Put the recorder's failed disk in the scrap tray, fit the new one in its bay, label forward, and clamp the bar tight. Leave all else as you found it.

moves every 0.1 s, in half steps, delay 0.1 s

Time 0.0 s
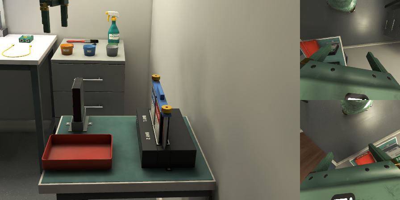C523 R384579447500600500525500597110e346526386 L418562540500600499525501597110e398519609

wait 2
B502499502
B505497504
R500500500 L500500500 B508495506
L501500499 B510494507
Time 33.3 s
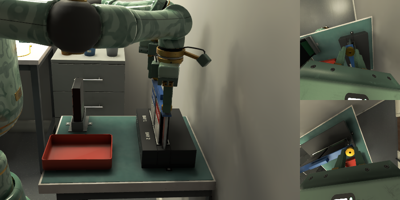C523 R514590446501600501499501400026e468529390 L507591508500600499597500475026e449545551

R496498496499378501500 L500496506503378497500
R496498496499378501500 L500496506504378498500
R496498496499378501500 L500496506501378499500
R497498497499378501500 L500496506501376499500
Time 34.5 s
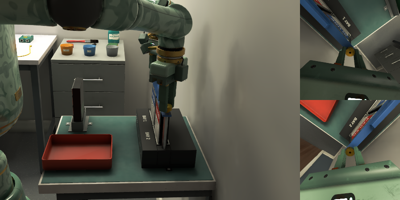C523 R514590446500600501545499589026e468519392 L507591508499600499424500566025e451531553

R500492497499480499500 L502490504501480499500
R500492497 L502492504
R500494497
hold
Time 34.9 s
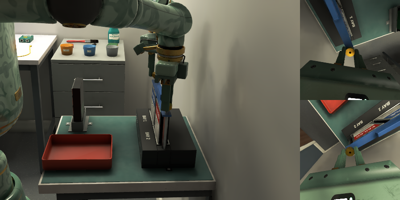C523 R514589446500600501524499597026e468518392 L507590508500600499412500547025e451529554

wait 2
R500492497 L502490504
R500484497 L502482504
R500474497499496501500 L502472504
R499466499499492501500 L499466501501506499500
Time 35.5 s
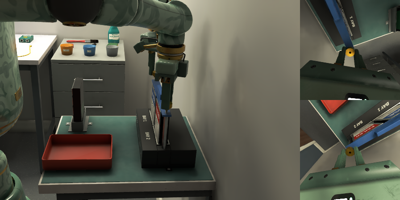C523 R514587446500600500525499597026e468517392 L507589508500600499412500547025e451528554

R499462501500490500500 L499462499500508500500
R494462500500488500500 L493462499501508501500
R476472497500486500500 L473472497501506501500
R452484494500484500500 L449484494500508500500
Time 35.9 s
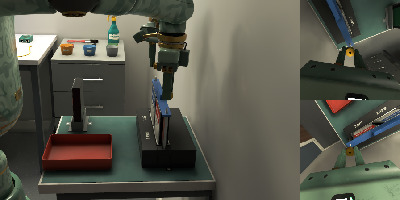C523 R513580446500600500517500599026e467513392 L507581508500600500414500551025e451524554

R426498492500478500500e488496451 L422496491500510500500e477500549
R408510491500474500500 L402506489499512501500
R412538493500474503500 L399528489499514501500
R427562493500478503500 L408548491500512503500
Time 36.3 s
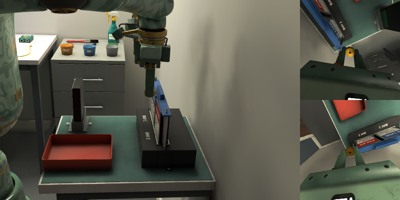C523 R500580444501600500502500600026e465511382 L492580507501600500418501557025e447523563

R452586494500486503500 L430574493500508503500
R473596497500494500500 L456594495499506501500
R487602499500498500500 L479604497
R496600502 L490608499500502500500
